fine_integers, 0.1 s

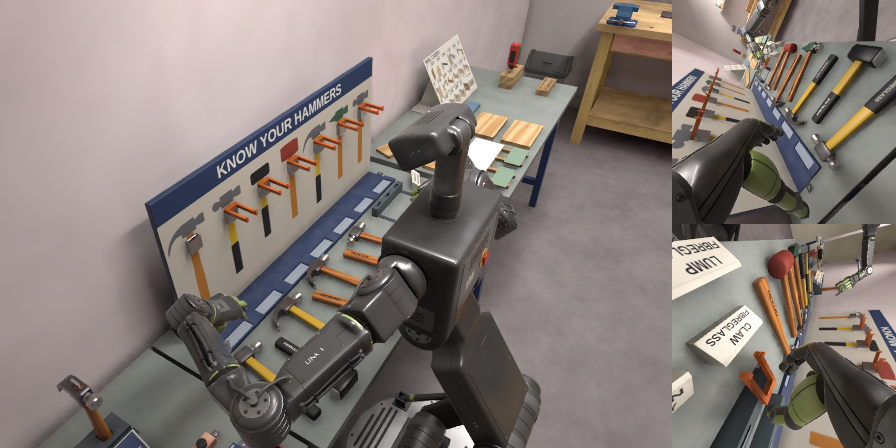R 306 -544 80, 66 -1 -75, 1 100 0, 54, tips 16 12 124, 24 81 126, 7 81 125, -10 40 66, -21 39 60. L 427 309 204, 34 -6 -94, 17 98 0, 96, tips 15 12 123, 21 -106 124, 4 -106 125, -13 -107 122, -28 -104 102. Base. Camera -257 852 1186, 42 -66 -62, -85 -53 -2
30584,-54399,8047,187,24173,-51,5387,1550,1249,12431,2350,8136,12552,683,8134,12545,-970,4020,6590,-2104,3863,5958,42652,30916,20447,2430,27744,-410,9600,1506,1200,12308,2109,-10567,12423,399,-10621,12530,-1252,-10688,12155,-2813,-10439,10221,0,0,0

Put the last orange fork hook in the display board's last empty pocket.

30572,-54396,7597,196,24201,-90,5410,1546,1260,12432,2346,8131,12551,678,8189,12549,-975,4046,6562,-2078,3866,5968,42651,30915,20442,2431,27749,-411,9600,1505,1200,12308,2109,-10564,12424,399,-10618,12530,-1252,-10690,12154,-2813,-10437,10222,3,-20,-1
